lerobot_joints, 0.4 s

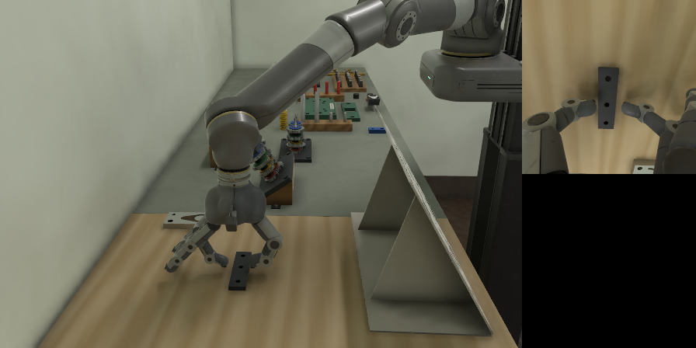R joints -53 81 -20 40 2 72 16, 575 542 18, 0 0 -100, 100 5 0, 38, tips 0 -32 158, 30 124 157, 0 30 160, -30 125 157. Torso joints 867. Base. Camera 411 1360 552, 13 -91 -38, -99 -13 -3
{"j1.pos": -53.2, "j2.pos": 81.4, "j3.pos": -19.6, "j4.pos": 40.0, "j5.pos": 2.2, "j6.pos": 71.8, "j7.pos": 16.2, "grip.pos": 25, "thumb_x.pos": 0.0, "thumb_y.pos": -31.9, "thumb_z.pos": 157.9, "index_x.pos": 30.3, "index_y.pos": 124.5, "index_z.pos": 156.9, "middle_x.pos": 0.0, "middle_y.pos": 29.8, "middle_z.pos": 160.2, "ring_x.pos": -30.3, "ring_y.pos": 124.8, "ring_z.pos": 156.9, "t1.pos": 866.8, "forward.pos": 0.0, "left.pos": 0.0, "turn_left.pos": 0.0}

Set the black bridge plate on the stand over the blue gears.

{"j1.pos": -53.1, "j2.pos": 82.3, "j3.pos": -19.4, "j4.pos": 39.2, "j5.pos": 2.3, "j6.pos": 71.5, "j7.pos": 16.5, "grip.pos": 17, "thumb_x.pos": 0.0, "thumb_y.pos": -26.6, "thumb_z.pos": 157.9, "index_x.pos": 30.3, "index_y.pos": 124.3, "index_z.pos": 157.0, "middle_x.pos": 0.0, "middle_y.pos": 21.8, "middle_z.pos": 160.2, "ring_x.pos": -30.3, "ring_y.pos": 124.8, "ring_z.pos": 157.1, "t1.pos": 866.8, "forward.pos": 0.1, "left.pos": 0.0, "turn_left.pos": 0.0}
